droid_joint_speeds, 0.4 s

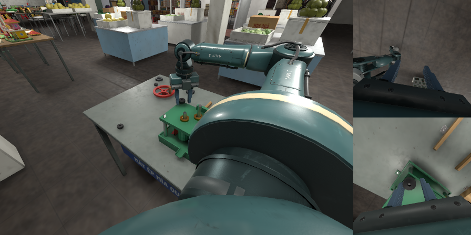R joints 30 96 -30 104 -84 89 -127, 349 -497 965, -1 1 -100, -67 -74 0, 42. L joints 90 88 -60 124 107 -115 -49, 299 381 1076, -1 1 -100, 100 2 0, 60. Torso joints 372. Base. Head -54 41. Camera 79 -68 1308, 44 -61 -66, -81 -58 0

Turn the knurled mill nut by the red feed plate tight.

[-0.02, -0.06, 0.05, -0.27, -0.05, 0.06, -0.23, 0.62, 0.00, 0.01, 0.00, 0.00, 0.00, 0.01, -0.01, 0.45, 0.000, 0.000, 0.000, 0.000, 0.00, 0.00]
